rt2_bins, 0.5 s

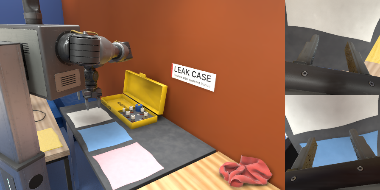R 394 65 911, 0 0 -100, 89 -45 0, 62. L 485 255 912, 0 0 -100, -90 45 0, 50. Base. Camera -450 -830 1427, 80 50 -34, 53 -85 1

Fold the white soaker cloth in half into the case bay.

0 128 128 110 128 128 128 111 128 128 110 128 128 128 139 128 128 128
